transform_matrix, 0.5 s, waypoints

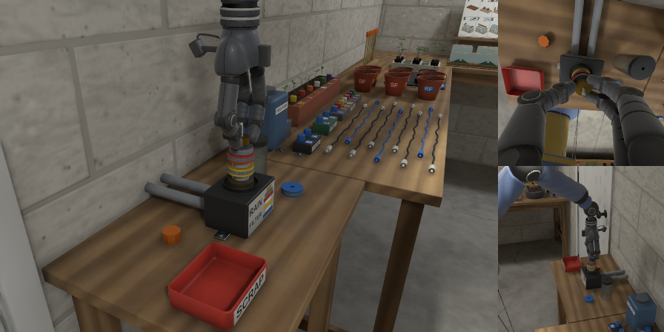R 697 56 174, 2 -4 -100, 34 -94 4, 16, tips 0 -19 176, 15 19 178, -15 19 178. Camera 272 492 398, 61 -67 -42, -73 -68 2
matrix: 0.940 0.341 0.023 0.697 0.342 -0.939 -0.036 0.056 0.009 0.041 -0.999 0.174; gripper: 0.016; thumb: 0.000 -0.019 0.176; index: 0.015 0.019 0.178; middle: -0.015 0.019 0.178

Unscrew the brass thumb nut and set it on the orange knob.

matrix: 0.199 0.979 0.046 0.694 0.980 -0.199 -0.003 0.054 0.006 0.046 -0.999 0.176; gripper: 0.002; thumb: 0.000 -0.007 0.171; index: 0.015 0.010 0.175; middle: -0.015 0.011 0.175
